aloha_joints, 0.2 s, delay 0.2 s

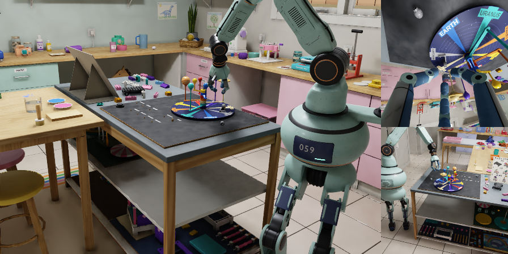R joints 89 31 114 -41 31 61, -133 -498 922, -47 -17 -87, -33 -88 35, 28, tips 0 -22 147, 19 11 147, -19 11 147. Torso joints 260. Base. Camera 1372 286 1331, -80 -50 -34, -54 84 2
[1.551, 0.546, 1.990, -0.710, 0.546, 1.068, 0.20, 0.000, -0.022, 0.147, 0.019, 0.011, 0.147, -0.019, 0.011, 0.147, 0.260, 0.000, 0.000, 0.000]

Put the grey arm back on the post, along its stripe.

[1.599, 0.740, 1.965, -1.239, 0.503, 1.495, 0.20, 0.000, -0.022, 0.147, 0.019, 0.011, 0.147, -0.019, 0.011, 0.147, 0.260, 0.000, 0.000, 0.000]
